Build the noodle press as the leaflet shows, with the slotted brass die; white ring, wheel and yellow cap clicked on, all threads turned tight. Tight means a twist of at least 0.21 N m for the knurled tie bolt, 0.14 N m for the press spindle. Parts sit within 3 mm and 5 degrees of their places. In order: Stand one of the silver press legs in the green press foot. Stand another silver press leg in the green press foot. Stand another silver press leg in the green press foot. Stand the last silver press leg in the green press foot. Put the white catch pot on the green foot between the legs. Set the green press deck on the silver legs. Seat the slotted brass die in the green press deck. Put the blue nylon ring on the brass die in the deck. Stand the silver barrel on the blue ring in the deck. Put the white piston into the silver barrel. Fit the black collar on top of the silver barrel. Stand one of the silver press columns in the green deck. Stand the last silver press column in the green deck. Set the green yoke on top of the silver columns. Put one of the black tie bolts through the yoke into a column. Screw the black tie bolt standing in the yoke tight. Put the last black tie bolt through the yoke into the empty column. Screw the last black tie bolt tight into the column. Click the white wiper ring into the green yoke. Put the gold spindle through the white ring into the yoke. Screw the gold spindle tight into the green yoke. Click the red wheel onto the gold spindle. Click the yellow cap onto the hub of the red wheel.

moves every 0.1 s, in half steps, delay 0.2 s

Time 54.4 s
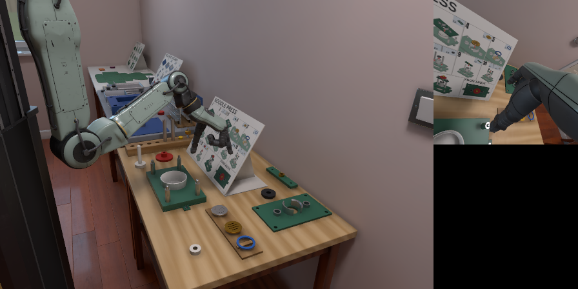C523 R504610491499600501600501495076t520491649i520620650m508553589r487549580e416578432

R601534468499528496500
R599534469497520496500
R599536469
R601536468500502498500
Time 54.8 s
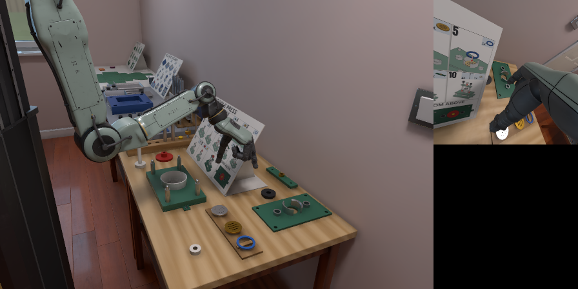C523 R526618484499600500597501474076t520491649i520620650m508553589r487549580e428577440

R598536467
R598536467
R597538469
R591542472
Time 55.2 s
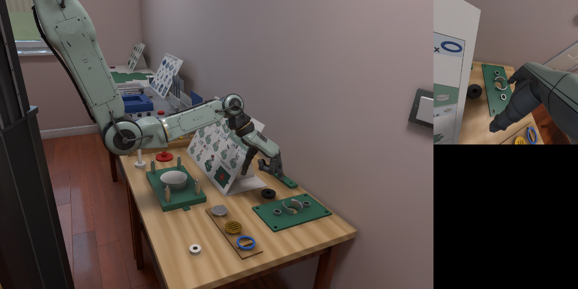C523 R547626477498600500596501472076t520491649i520620650m508553589r487549580e442573443

R581546473
R556546480
R529544490
R510530497
